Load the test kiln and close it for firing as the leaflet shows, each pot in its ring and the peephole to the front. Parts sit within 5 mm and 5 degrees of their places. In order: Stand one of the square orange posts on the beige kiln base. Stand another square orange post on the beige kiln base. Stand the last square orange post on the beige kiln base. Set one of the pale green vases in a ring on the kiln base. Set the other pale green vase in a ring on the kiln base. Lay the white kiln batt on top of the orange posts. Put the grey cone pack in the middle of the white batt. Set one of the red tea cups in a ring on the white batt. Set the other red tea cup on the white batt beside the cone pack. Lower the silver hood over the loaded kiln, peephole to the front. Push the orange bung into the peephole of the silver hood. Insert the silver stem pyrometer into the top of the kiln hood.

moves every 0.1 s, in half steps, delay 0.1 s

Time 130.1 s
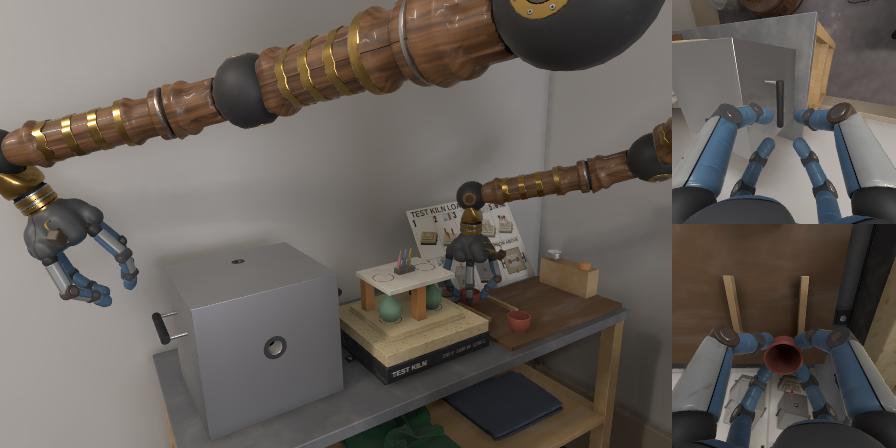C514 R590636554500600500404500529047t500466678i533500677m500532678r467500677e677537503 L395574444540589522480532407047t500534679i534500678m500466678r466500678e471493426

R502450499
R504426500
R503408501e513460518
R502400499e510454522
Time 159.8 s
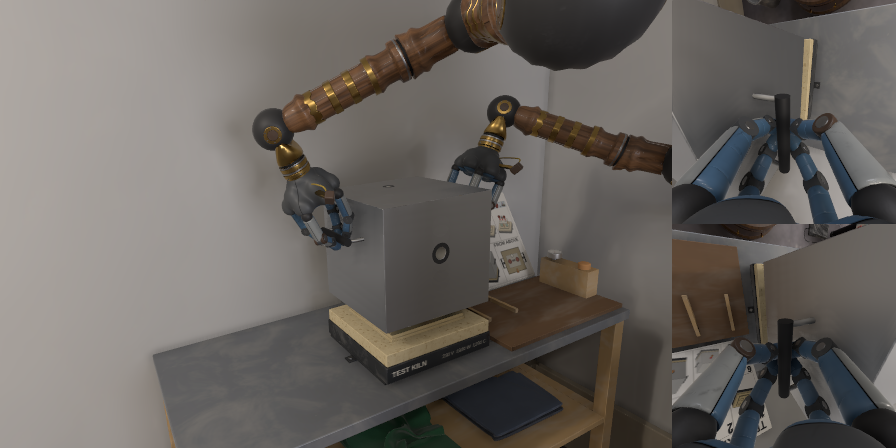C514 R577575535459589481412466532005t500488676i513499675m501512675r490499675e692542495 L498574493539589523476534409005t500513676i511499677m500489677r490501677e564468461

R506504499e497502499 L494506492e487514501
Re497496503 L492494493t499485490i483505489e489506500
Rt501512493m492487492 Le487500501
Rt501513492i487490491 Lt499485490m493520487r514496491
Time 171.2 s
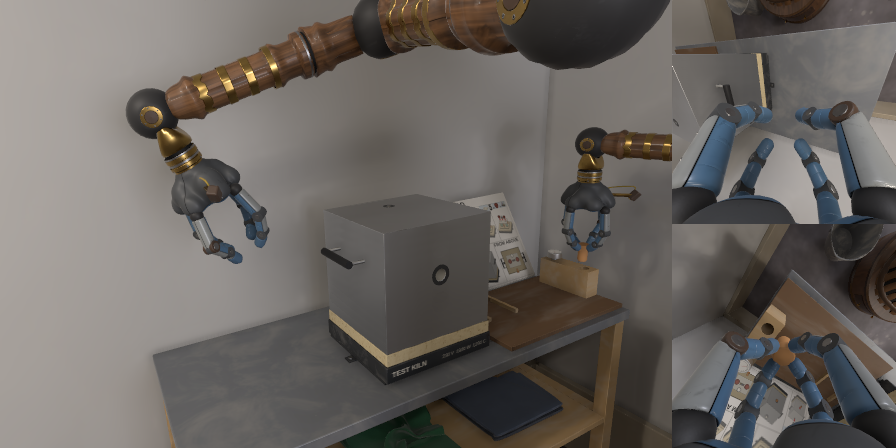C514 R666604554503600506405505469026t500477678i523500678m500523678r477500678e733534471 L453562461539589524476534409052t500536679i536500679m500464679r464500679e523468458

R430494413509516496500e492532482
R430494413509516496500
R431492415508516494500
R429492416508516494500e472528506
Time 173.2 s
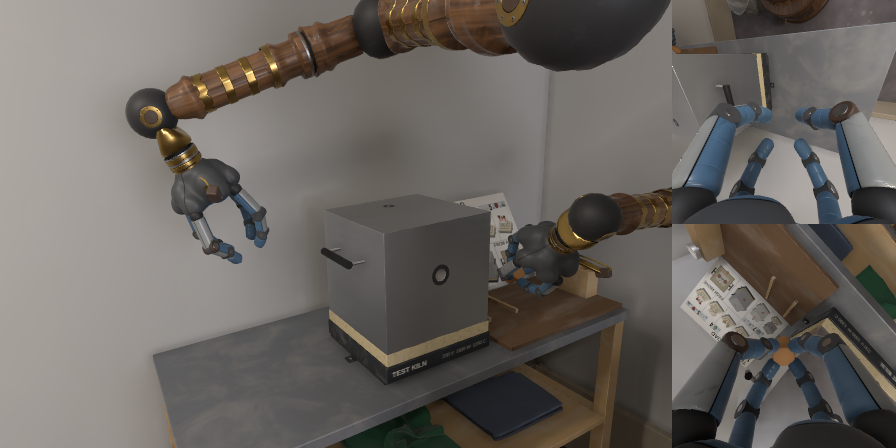C514 R595596490483558580406514470026t500477678i523500678m500523678r477500678e698553484 L452562461538589524476534409052t500536679i536500679m500464679r464500679e524468458

R438496456532484508500e438540489
R440496455531484506500e457554463
R443496456534484507500e460550461
R440496455534484507500e458540466
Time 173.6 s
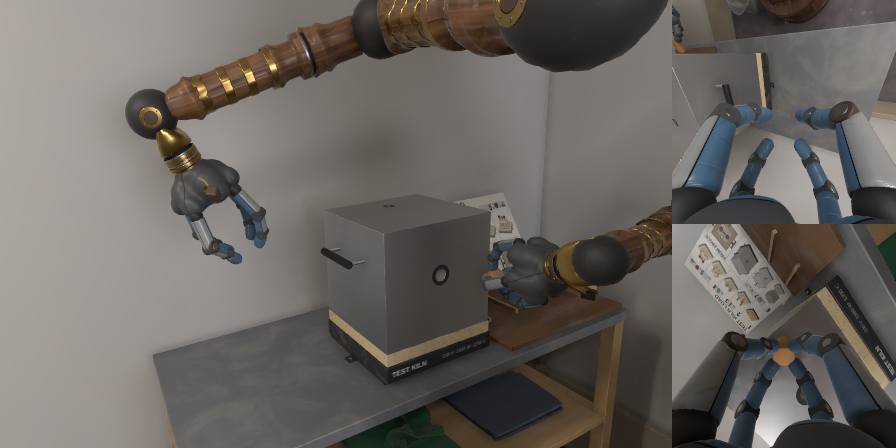C514 R582595481471536588409518463026t500477678i523500678m500523678r477500678e687563478 L452562460538589524476535409052t500536679i536500679m500464679r464500679e524468458

R441496457534484507500i479500488m499479488r520498488e450528481
R442498458534484507500
R442498460532482508500e448518493
R449496464529484507500e467522480
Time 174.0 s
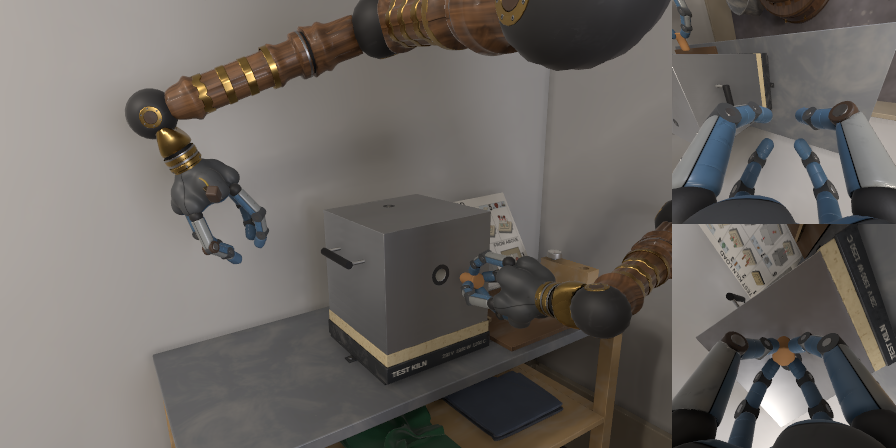C514 R570594473461515591412523458026t500477678i523499678m500522678r477500678e677568475 L452562460538589524476535409052t500536679i536500679m500464679r464500679e524468458

R460498470522488505500e478518479
R476498480514492502500e485508491
hold
R500498500
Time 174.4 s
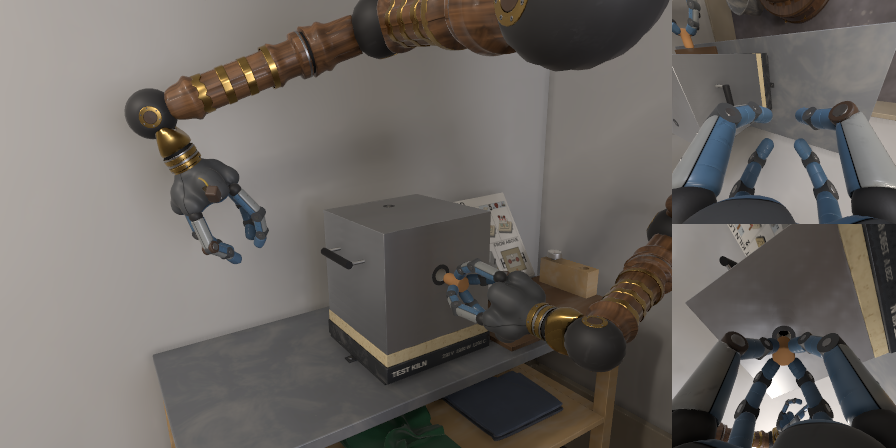C514 R561593468454501589415527455026t500477678i523499678m500522678r477500678e671572471 L452562460539589524476535409052t500536679i536500679m500464679r464500679e524468458

hold
hold
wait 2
R502500499
hold
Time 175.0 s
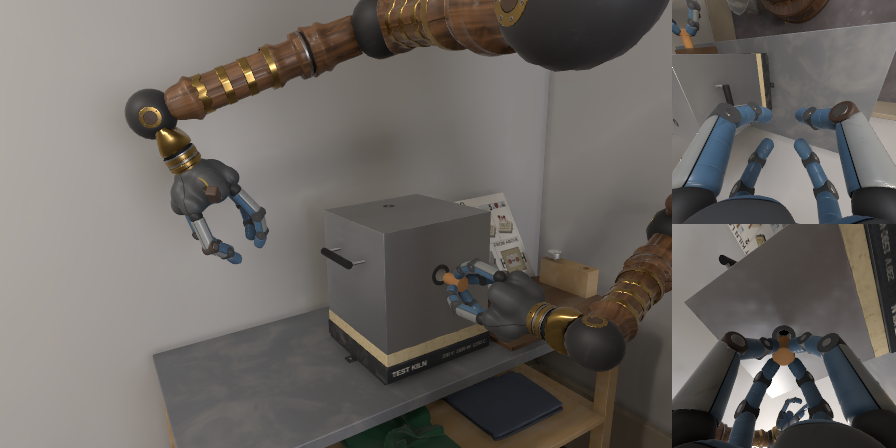C514 R562593468453501588415527455026t500477678i523499678m500522678r477500678e671571472 L452562460539589524476535409052t500536679i536500679m500464679r464500679e524468458

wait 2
R501498502
R500498504
R497500508
R495500509
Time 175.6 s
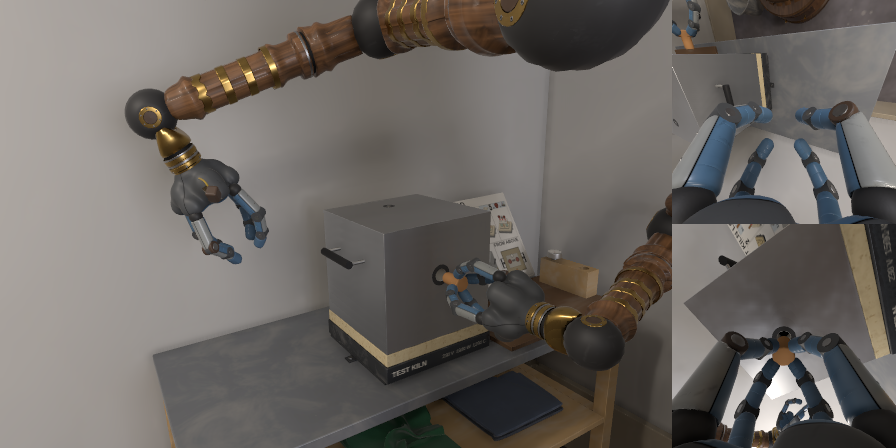C514 R561593469453501589415527455026t500477678i523499678m500522678r477500678e672571472 L452562460539589524476535409052t500536679i536500679m500464679r464500679e524468458

R497498508
R496498506
R495498509
R495498509
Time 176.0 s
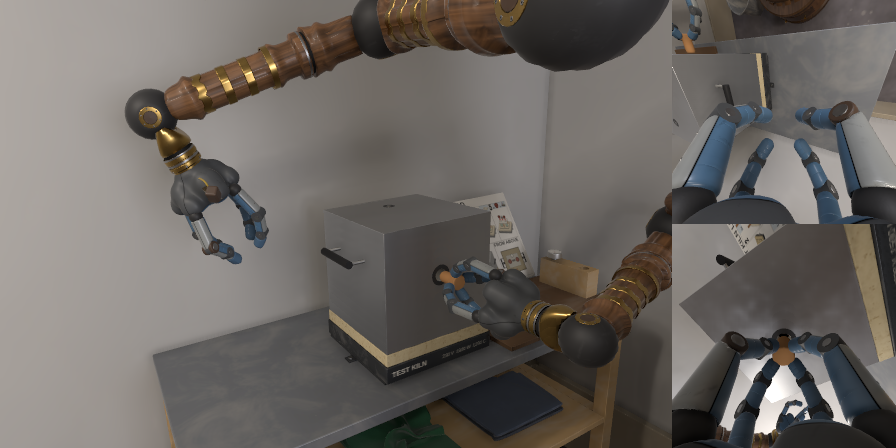C514 R560593471453501588415527455026t500477678i523499678m500522678r477500678e672571473 L452562460539589524476535409052t500536679i536500679m500464679r464500679e524468458

R497498508
R497500508
R497500508
R497498508
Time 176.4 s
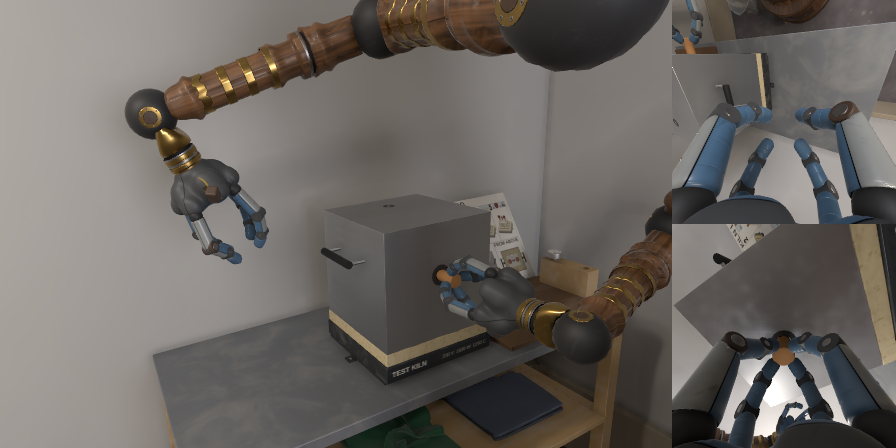C514 R559593474454501589415527455026t500477678i523499678m500522678r477500678e672570473 L452562460539589524476535409052t500536679i536500679m500464679r464500679e524468458

R495498509
R495498509
R495498509
R497498508
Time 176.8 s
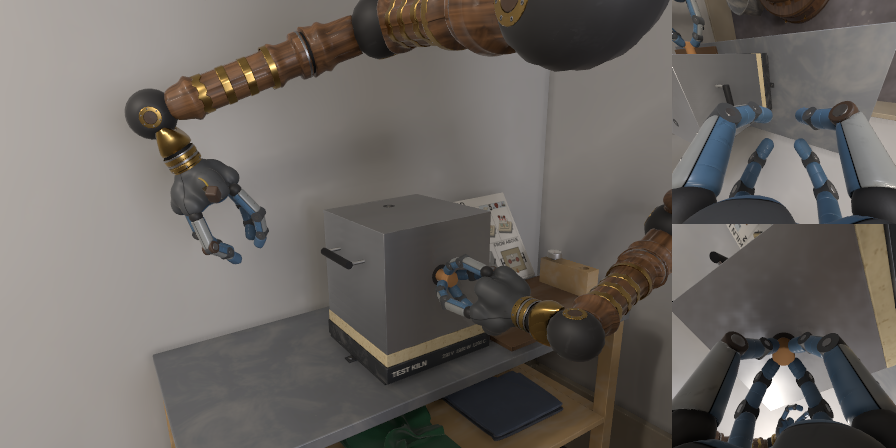C514 R558593476453501589415527455026t500477678i523499678m500522678r477500678e671570474 L452562460539589524476535409052t500536679i536500679m500464679r464500679e524468458

R497500508
R497500508
R495498509
R495498509
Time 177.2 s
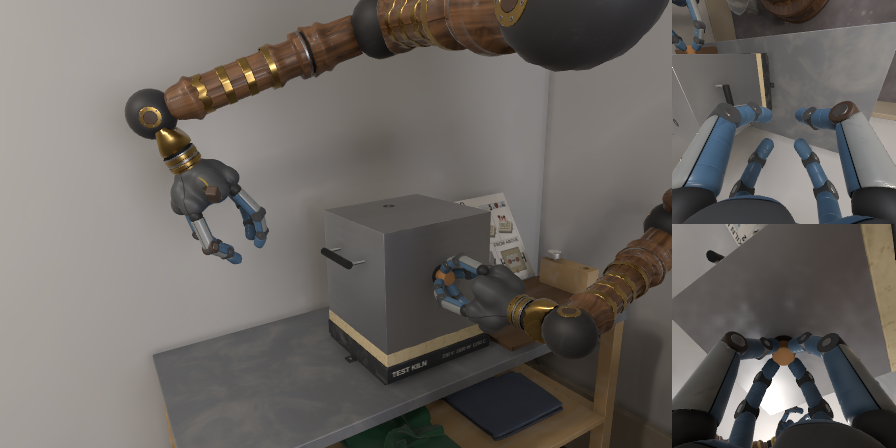C514 R557593478454501589415527455026t500477678i523499678m500522678r477500678e671570474 L452562460539589524476535409052t500536679i536500679m500464679r464500679e524468458

R497498508
R497498508
hold
hold
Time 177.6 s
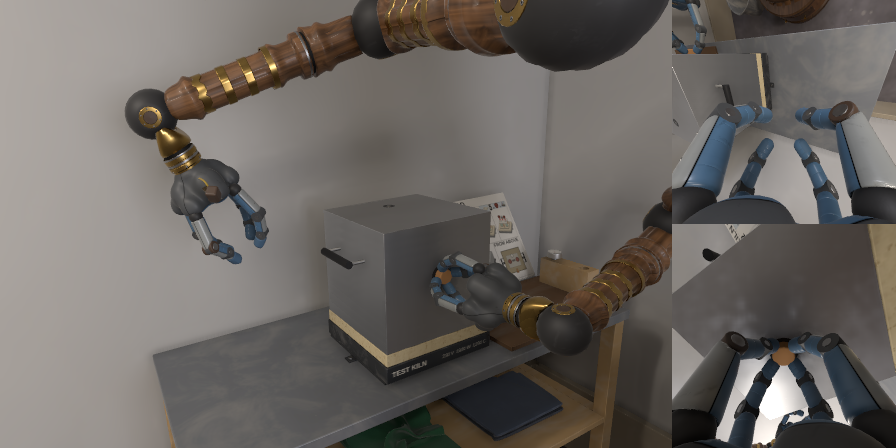C514 R555593480453501589415527455026t500477678i523499678m500522678r477500678e671569475 L452562460539589524476535409052t500536679i536500679m500464679r464500679e524468458

Rt500515492i479500488m499480489r520498489
hold
Rt500494499i504500500m500504500r496500500
hold
Rt500494499i504500500m500504500r496500500
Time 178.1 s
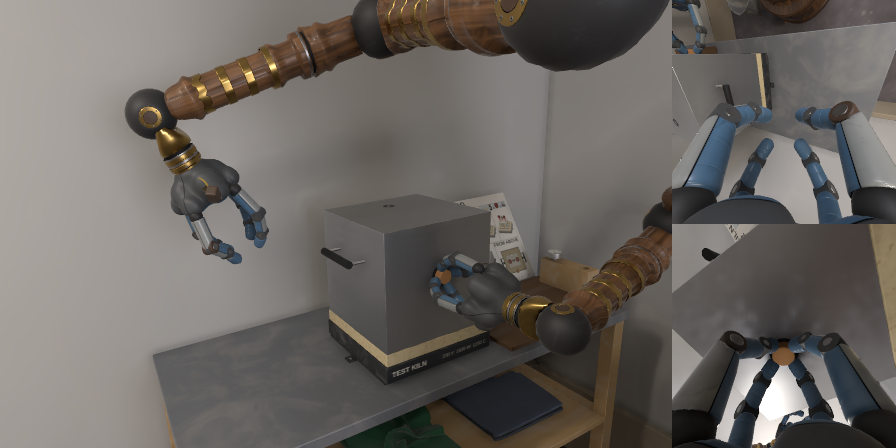C514 R555593480453501588415527455030t500475677i524499678m500524678r476500677e671569475 L452562460539589524476535409052t500536679i536500679m500464679r464500679e524468458

Rt500493499i504500500m500504500r496500500
Rt500491501i504500500m500504500r496500500
Ri504500500m500504500r496500500
Rt500495502i504500500m500504500r496500500
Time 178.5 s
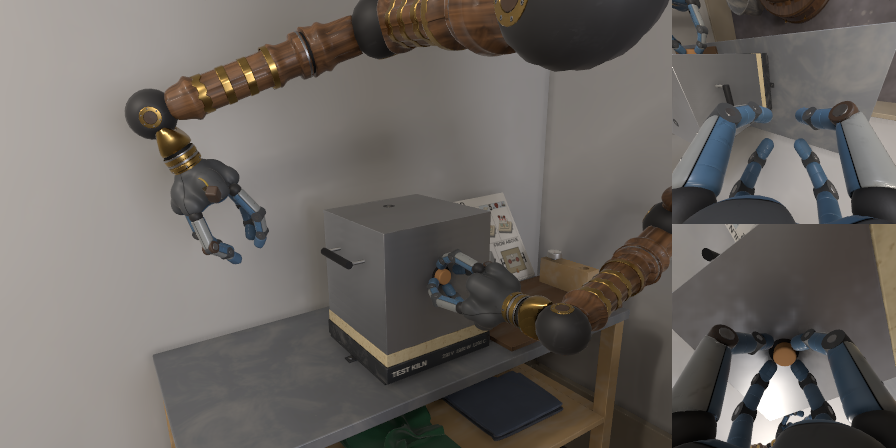C514 R555593480453501588415527455046t500464677i529499678m500529678r470500677e671569475 L452562460539589524476535409052t500536679i536500679m500464679r464500679e524468458

Rt500497501i505501500m500505500r495500500
Rt500498501i505501500m500506500r494500501
Ri506500501m500506501r493500501
Ri506500501m500506501r494500501
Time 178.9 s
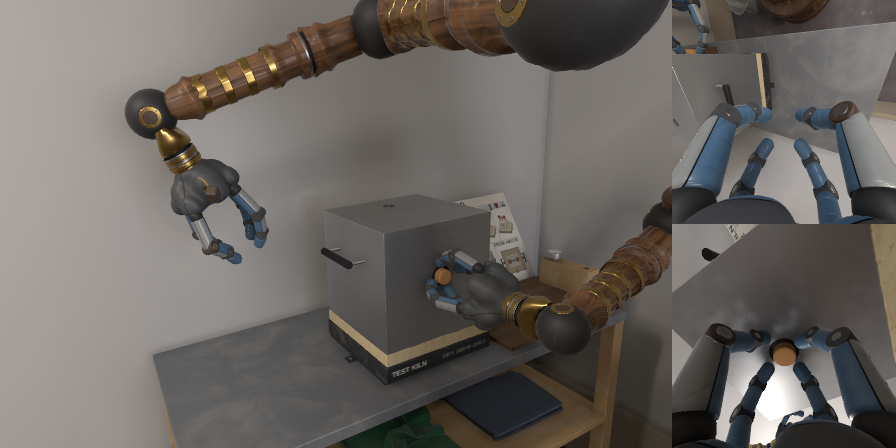C514 R555593480453501588415527455055t500461678i535500678m500535678r464500678e671569475 L452562460539589524476535409052t500536679i536500679m500464679r464500679e524468458

Rt500499501r493500501
Rm500504501r492500502
R504498494m500504501r492500502
R512500479m500502500
